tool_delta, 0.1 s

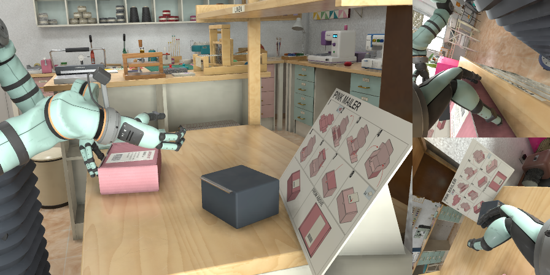R -75 173 749, 49 1 87, 73 55 -41, 39, tips 13 14 105, 17 66 105, 3 65 105. L -286 328 973, 34 94 1, 0 -1 100, 81, tips 13 10 103, 18 -89 104, 4 -89 105. Base. Camera 1142, -1 26 97, 100 3 0

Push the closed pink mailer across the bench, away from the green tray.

R500500500500500500501t500500500 L487502508500500500500t500500500i500500500m500500500 B500500500
